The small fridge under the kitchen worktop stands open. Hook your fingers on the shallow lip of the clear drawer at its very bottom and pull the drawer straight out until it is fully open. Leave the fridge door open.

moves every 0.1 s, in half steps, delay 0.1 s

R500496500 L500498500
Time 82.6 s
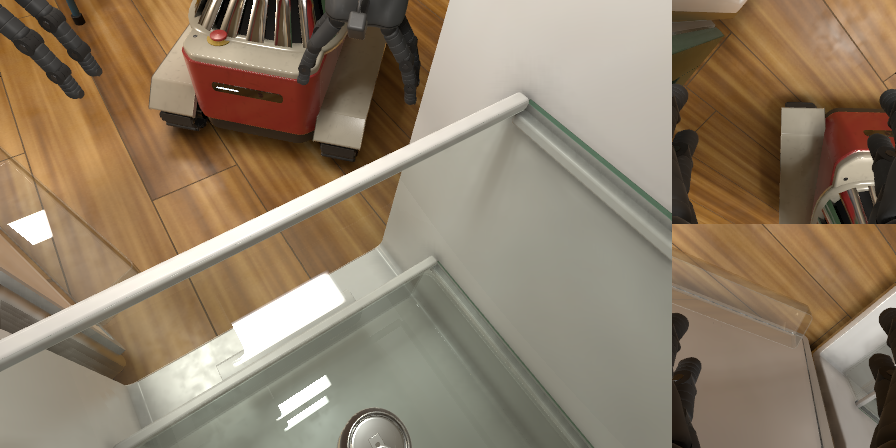C559 R417572344500600500598500479126t518426647i518574647m482574647r482426647e356508398 L512590366500600500402500521126t518574647i518426647m482426647r482574647e583535407

hold
hold
hold
hold
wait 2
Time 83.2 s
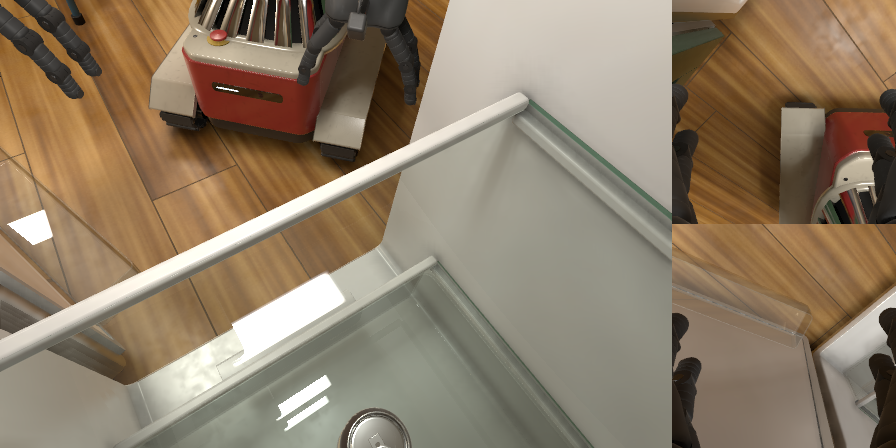C559 R417572344500600500598500479126t518426647i518574647m482574647r482426647e356507398 L512590366500600500402500521126t518574647i518426647m482426647r482574647e583535407

hold
hold
L499496501499500499500
R500496503 L488500505495504494500t500496500i500504500m500504500r500496500
R500494503 L473506508491508487500t500493500i500508500m500508500r500492500
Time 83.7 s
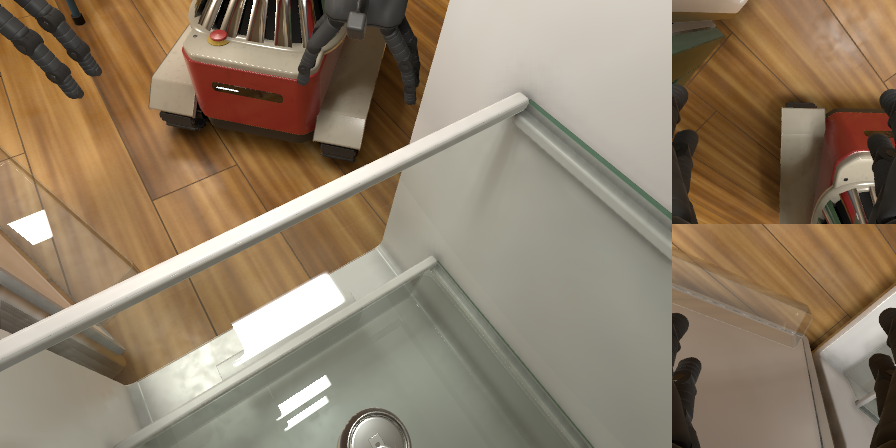C559 R417572344500600500598500479126t518426647i518574647m482574647r482426647e356507398 L511590366501600500402501521126t518574647i518426647m482426647r482574647e582535407

R501492504 L456514510487512479500t500490500i500510500m500510500r500490500
R503488506 L443518508484514476500t500489500i500510500m500510500r500490500
R501484507 L432524502483516475500t500491500i500510500m500510500r500490500
R500482508 L430526490480516475500t500493500i500511500m500511500r500489500
R501480510 L431528476480516475500t500495500i500511500m500511500r500489500e410526462
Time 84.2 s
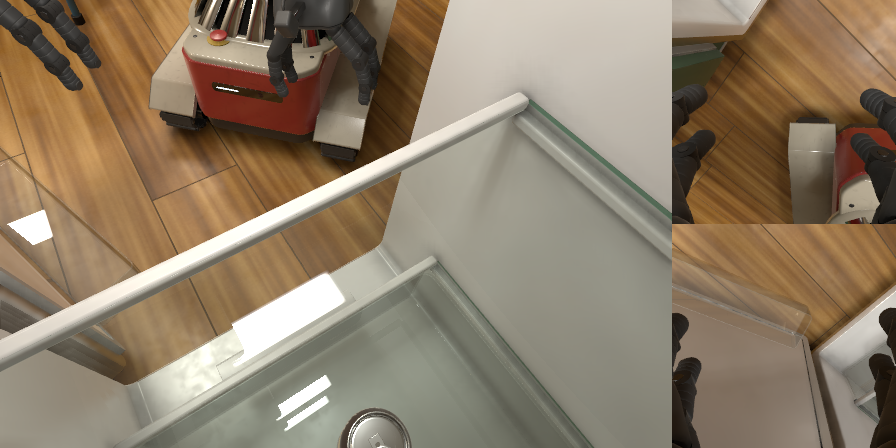C559 R418570345500600500598500479126t518426647i518574647m482574647r482426647e356507398 L498595367519597486408522531102t518559647i518441647m482441647r482559647e567544403

R502478511 L437530465480516475500t500495500i500511500m500511500r500489500e413516460
R504476510 L448530450482516473500t500494500i500511498m500511498r500489498e419506460
R502474511 L455530444483516475500t500493500i500511494m500511494r500489494e424502463
R502474511 L465528434483516475500t500492500i500511490m500511490r500489490e434496462
R504476513 L471528432482518476500t500491498i500505494m500505494r500494493e440492465
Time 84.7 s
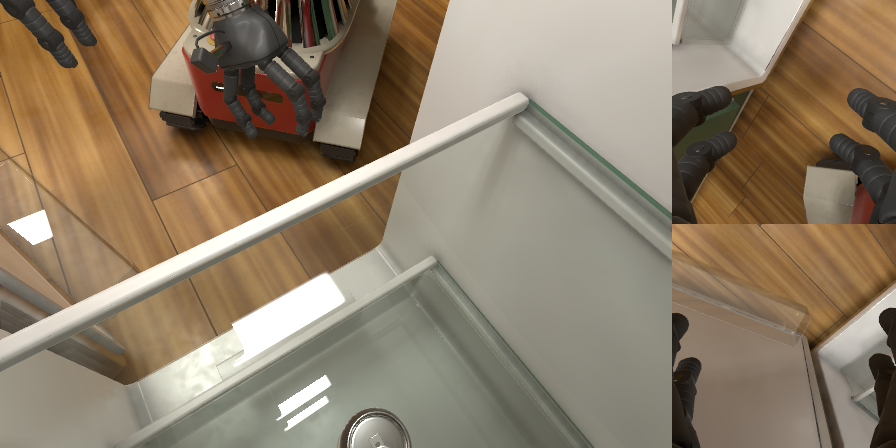C559 R418564347500600500598500479126t518426647i518574647m482574647r482426647e354505398 L485603355537587467421548538076t518550647i518458643m482458643r482542643e545548393

R504474510 L480524429480518475500t500491494i500504494m500504494r500496494e445488469
R502476511 L487522428482516476500t500491491e451488472
R501478510 L493522423483516475500t500493496i500504499m500504499r500496499e452488473
R502482509 L499520423483516475500t500491500i500513496m500513496r500487496e455486476
R501482507 L503516425480518475500t500500499i500499500m500499500r500501500e457486479
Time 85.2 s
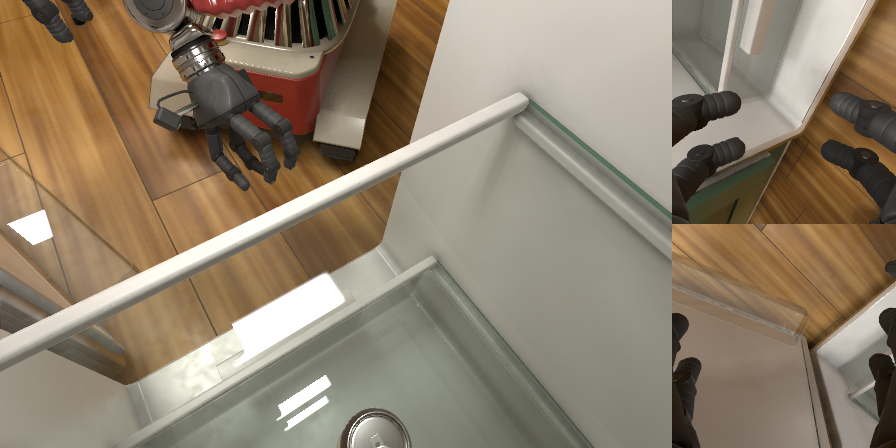C559 R419559350500600500598500479126t518426647i518574647m482574647r482426647e353503399 L481610335549570448441571538056t518537640i518465636m482465636r482535636e530545385

R501486507 L507514427482518476500t500499497i500501499m500501499r500499499
R501490504 L513514424480518475500t500503496i500493501m500493501r500507501
R503492503 L517512426482516476500t500501497r500504501
L519508432483516475500
L520506442483516475500
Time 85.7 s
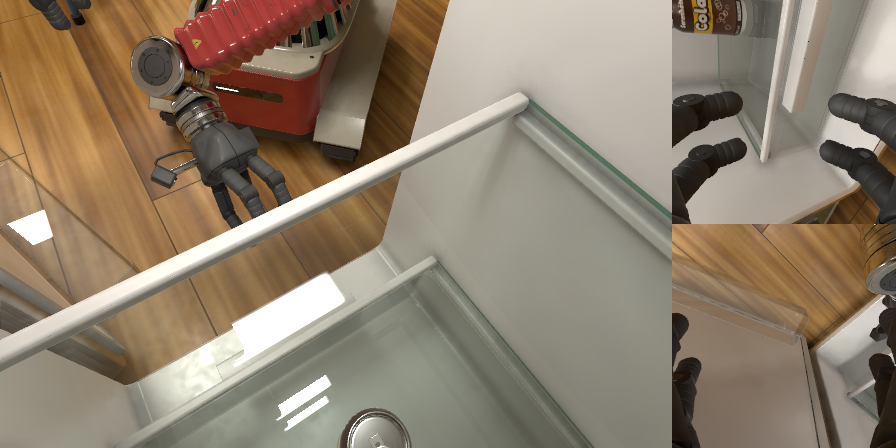C559 R419557351500600500598500479126t518426647i518574647m482574647r482426647e352502399 L484613315554548430464588532055t518536637i518465636m482465636r482535636e519542381

L519504456482516476500r500501500
L518502466484514479500
L514500477488512484500
L511498485492508488500
L507498493
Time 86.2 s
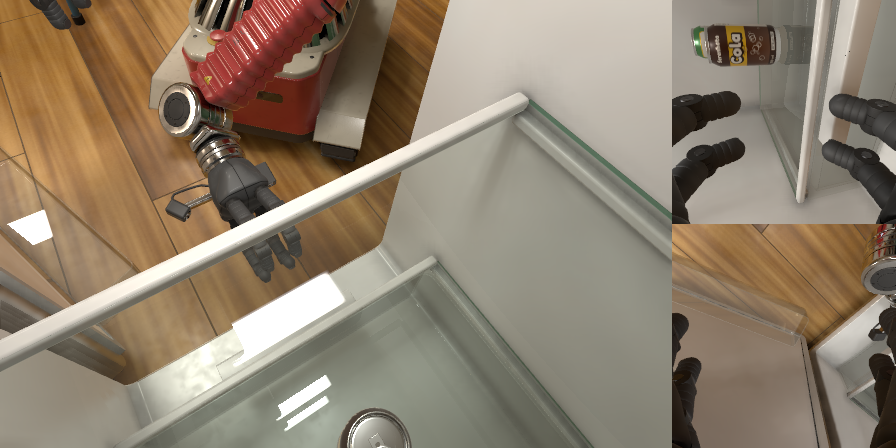C559 R419557351500600500598500479126t518426647i518574647m482574647r482426647e352502398 L488614305552528419485596523056t518536636i518464636m482464636r482536636e510542383

L501498499499502499500
hold
hold
hold
hold
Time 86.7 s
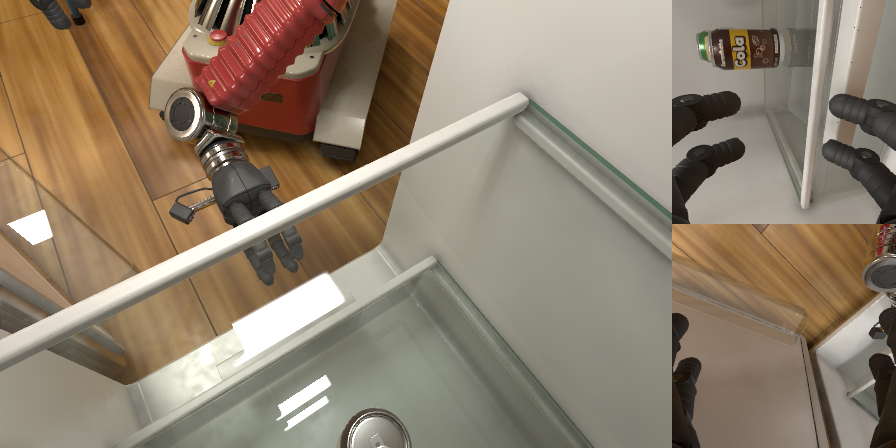C559 R419557351500600500598500479126t518426647i518574647m482574647r482426647e352502398 L489614304551526418486597522056t518536636i518464636m482464636r482536636e509542383

R500496503 L500494500
R500494503 L501492501
hold
hold
hold
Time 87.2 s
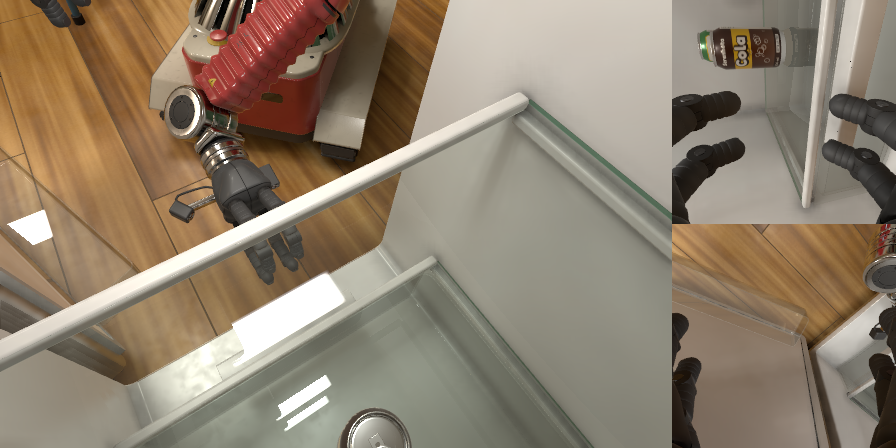C559 R419557351500600500598500479126t518426647i518574647m482574647r482426647e352502399 L489614305551526418486597522056t518536636i518464636m482464636r482536636e510542383

R499502501e501512501 L500504503e496508504
R500518503e504542502 L500520506e501532516
R501540504501500499500e507574502 L501540507501500499500e507560523
R501554501503500500500e508590500 L503554506e507574526
R500554500e508588500 L500554500500500500500e500570524
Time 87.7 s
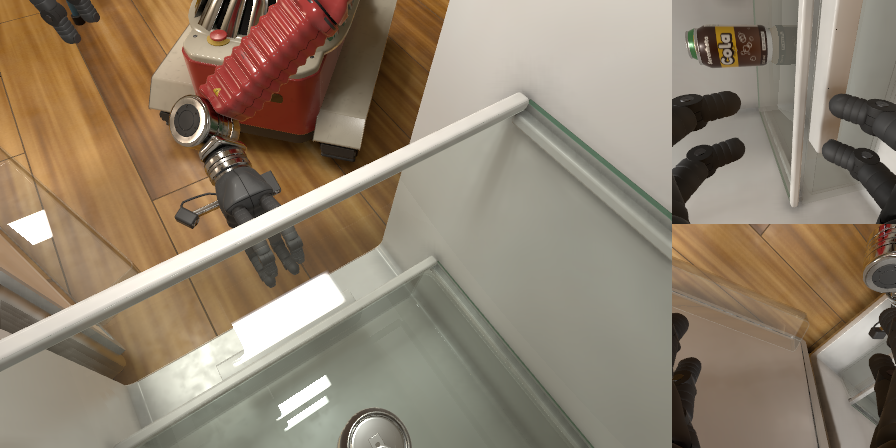C559 R419563352501600501598500479126t518426647i518574647m482574647r482426647e353510399 L489620306551527418487596523056t518536636i518464636m482464636r482536636e511548386

R501546501e504578499 L500546500e502566520
R501538501e503570497 L500538500e509564516
R500532500e503568495 L500532497e512564516
R499522499497500500500e505564493 L499520496497500500500e516564521
R499506499e504546496 L499502493e509546522
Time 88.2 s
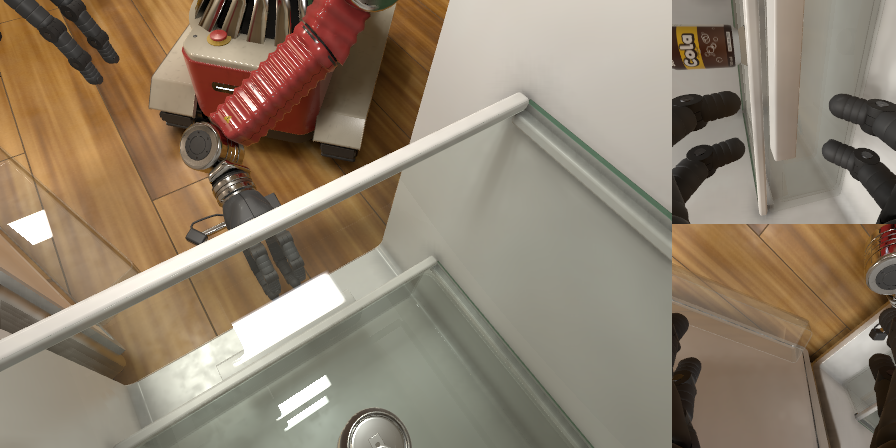C559 R419574351500600501598500479126t518426647i518574647m482574647r482426647e354530399 L489632305551527419486596523056t518536636i518464636m482464636r482536636e512565391

Le502518514
R500492500499500501500
hold
R501502501
L500498500
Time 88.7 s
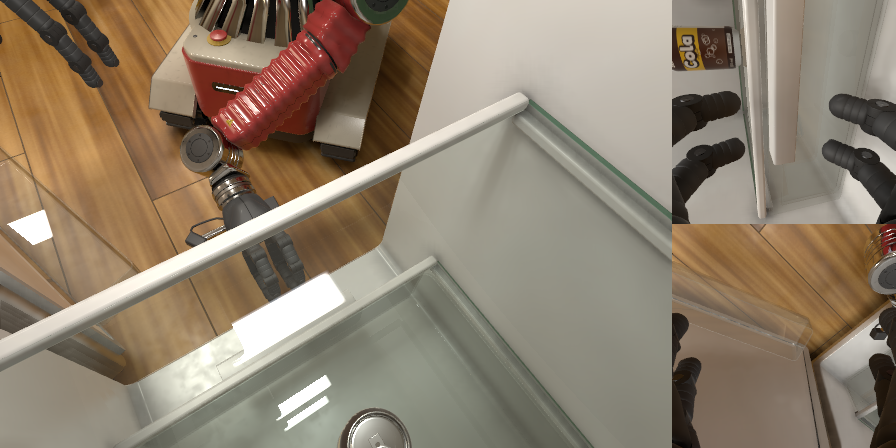C559 R419575351500600500598500479126t518426647i518574647m482574647r482426647e355536398 L489632304552526418486597522056t518536636i518464636m482464636r482536636e513571394

L508502488
L517506474
L526506460499502501500
L529504455t500499499i500501499m500501499r500499499
L529502455
